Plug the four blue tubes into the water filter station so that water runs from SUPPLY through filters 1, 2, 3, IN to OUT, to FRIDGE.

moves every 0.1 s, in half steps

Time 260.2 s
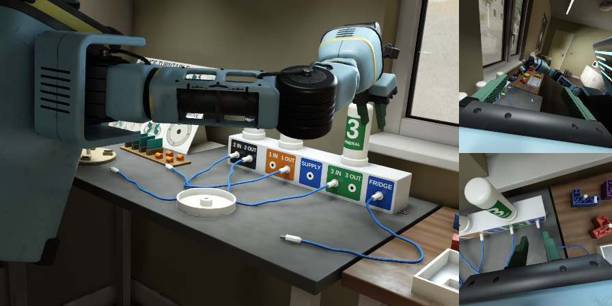C515 R590556542533587537575500433030e535531458 L443481588587507451451499413110e360544622

R500458500e492460504 L500458500e485452487
R498464499e492462506 L499462502e484454484
R500468500e489462507 L501466503e480454483
R500478500499502502500e489464509 L503476503e477462480
R502494501497502501500e489478509 L506490508e481476481
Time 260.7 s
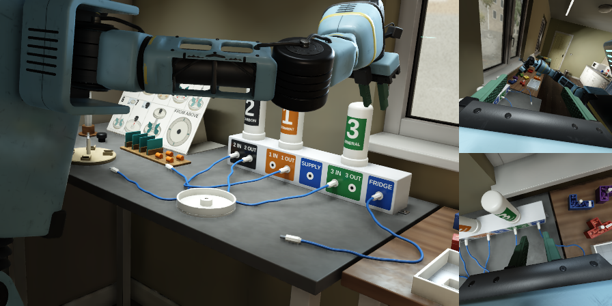C515 R590545542533587537574501433030e532520460 L443470588587507451451499413110e355532617

R501508503497500501500e495496509 L506504508497500501500e489490490
hold
R500502500 L502500501
hold
hold
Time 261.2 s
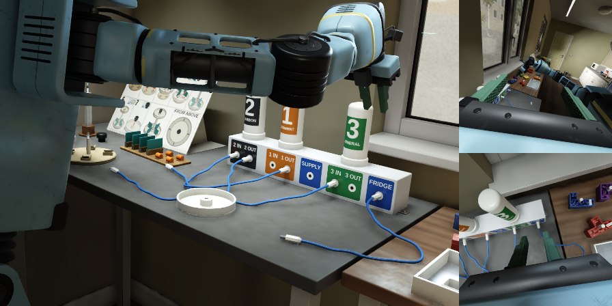C515 R590547543532588536574500433030e532520461 L444471589587507451451497413110e354531616

R494504494500490500500
R489514490500482500500
R485522482500474500500
R480526477501468498500
R478530476503464499500
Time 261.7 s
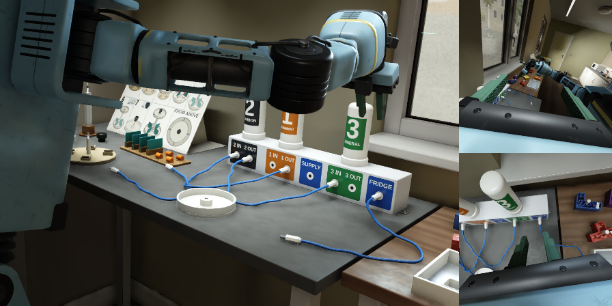C515 R586552539525587541586500448030e531522454 L444471589587507451451497413110e354531616

R478532476502464501500
R478534476500464500500
R477534475500464500500
R477532473502464501500
R477532473502464501500
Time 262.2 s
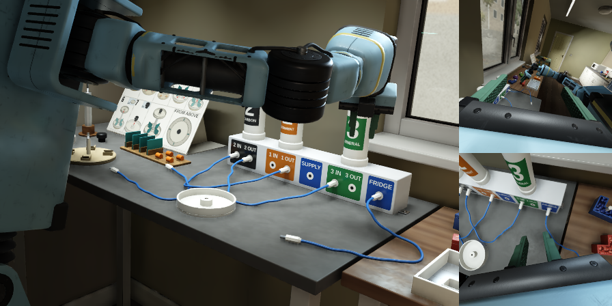C515 R580561532510587549598500481030e529524445 L444470589587507451451497413110e354531616

R477534473502464501500
R477534473500464500500
R479534474500464500500
R477534473502464501500
R478534472502464501500
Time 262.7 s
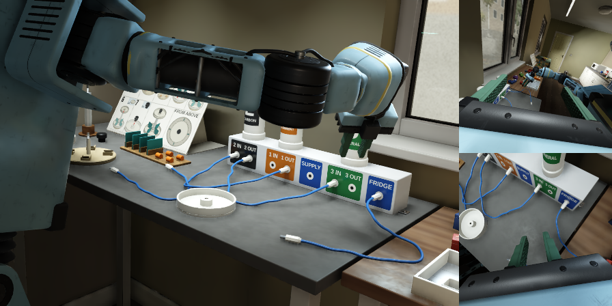C515 R574571525492586550599500515030e528525440 L444470589587507451451498413110e354531616

R478534472500464500500
R475534473500464500500
R477534473500464500500
R478536472500464500500
R478536472500464500500 L500500500
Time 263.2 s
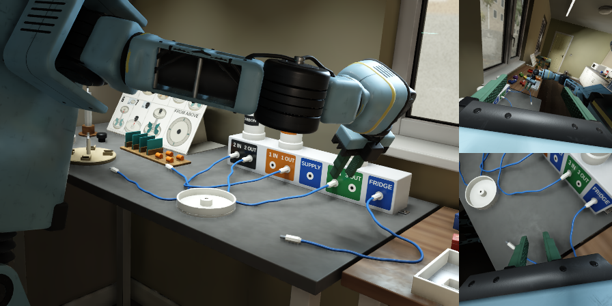C515 R568580518475586545588500548030e527527438 L444470589587507451451498413110e354531616

R476534471500464500500
R476534471502464501500
R478534470502464501500
R478534470499464502500
R478534470499464502500
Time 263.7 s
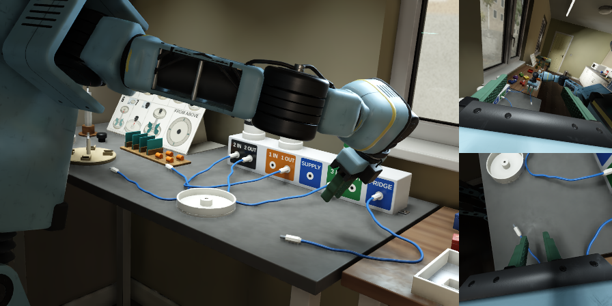C515 R561590509461585535566500575030e527530439 L444470589587507451451498413110e354531616

R478534470500464500500
R480534470500464500500
R482530473500468500500
R486524479500476500500
R490516486500482500500
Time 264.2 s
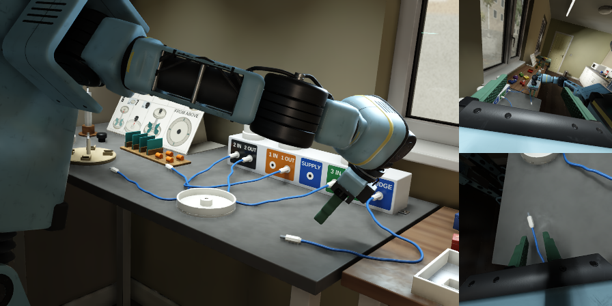C515 R556598502452585522541500591030e527533441 L444470589587507451451498413110e354531616

R496508494
R499502497
hold
hold
R485512506
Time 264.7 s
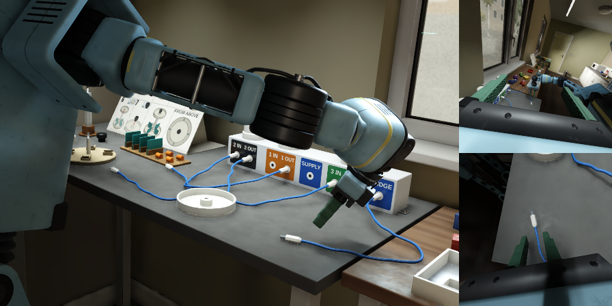C515 R556599501451585520537500593030e527533441 L444470589587507451451498413110e354531616

R470524513
R456534517499498502500
R454536518e499502497
R461536515
R473532510
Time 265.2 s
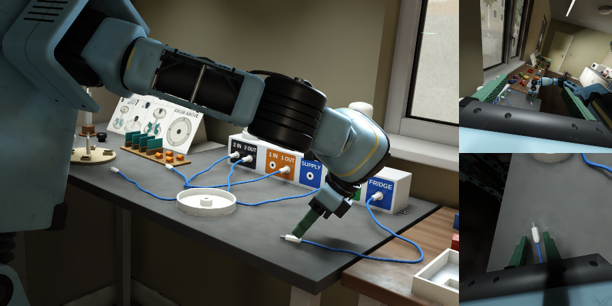C515 R546608505450585519536500593030e526534440 L444470589587507451451498413110e354531616

R484528505
R491520503
R497510501
hold
R500502500500500500503
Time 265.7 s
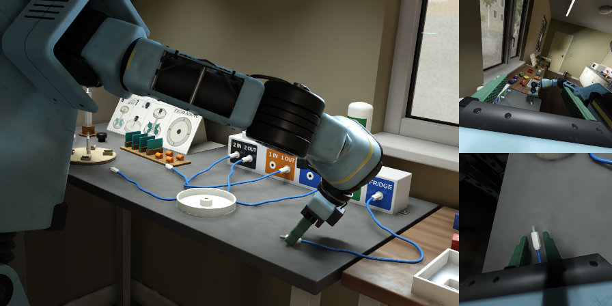C515 R543612506450585519536500593030e526536440 L444470589587507451451498413110e354531616

R500502500500500500503
hold
hold
R499500502500500500467
hold
R500498500
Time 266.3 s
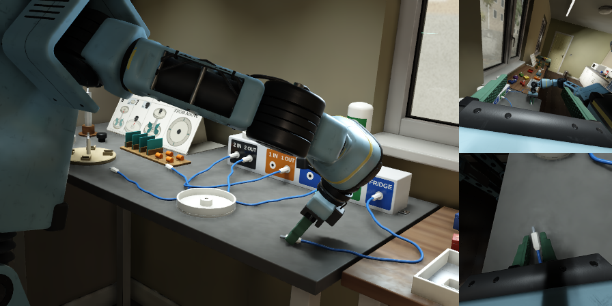C515 R543612506450585519536500593014e526536440 L444470589587507451451498413110e354531616

hold
hold
hold
R502500501
hold
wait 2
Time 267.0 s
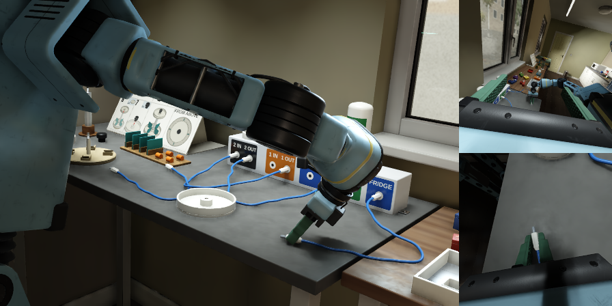C515 R543612506450585519536500593013e526536440 L444470589587507451451498413110e354531616

R500474500
R501450503500502500500
R507438511500512500500
R510440520500522500500
R516450528500530500500
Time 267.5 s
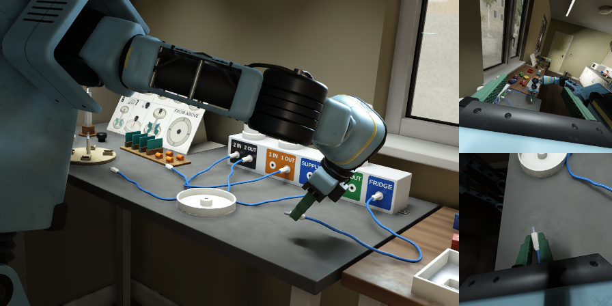C515 R545599509453585525547500588013e526531437 L444470589587507451451498413110e354531616

R519462532500534500500
R519468532500536500500
R521472532500536500500
R521474532500536500500
R521476532500536500500
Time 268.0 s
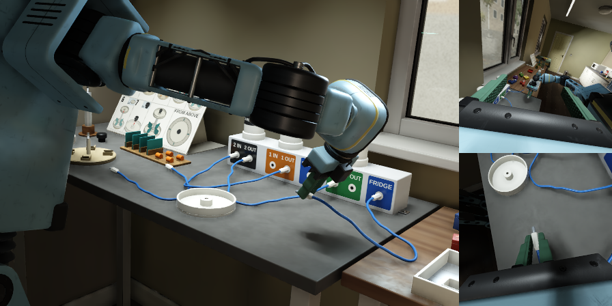C515 R550591517463585538572500570013e526528436 L444470589587507451451498413110e354531616

R521480532502536501500
R520484534502536501500
R521488532500536500500
R521490532500536500500
R523496533500536500500
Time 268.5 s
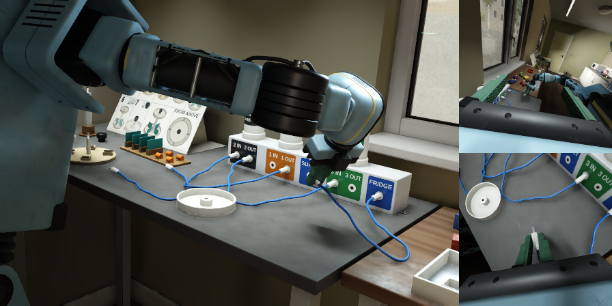C515 R556587527479585549593501538013e526528436 L444470589587507451451498413110e354531616

R523502533501534498500
R522506535501534498500
R524506535500536500500
R524508535500536500500
R524512535500536500500
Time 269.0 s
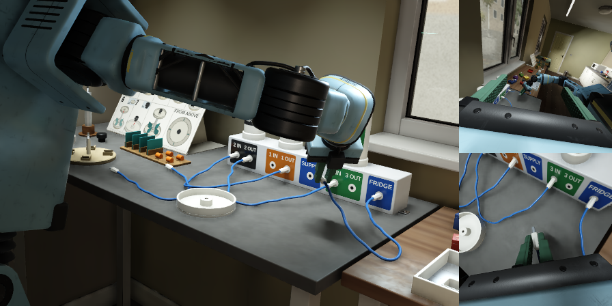C515 R563589537497585553600500505013e527530440 L444470589587507451451498413110e354531616

R524514535502536501500
R526512536502536501500e507506530
R526514536500536500500
R525516538500536500500
R524518535500536500500
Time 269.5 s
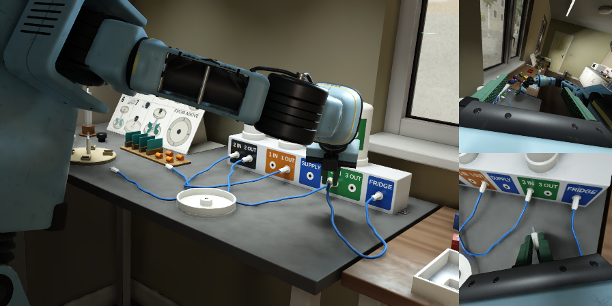C515 R570593547515585551596500471013e529534449 L444470589587507451451498413110e354531616

R526516536500536500500
R528520537500538500500
R527524539500536500500
R527526539500534500500
R528528537500532500500
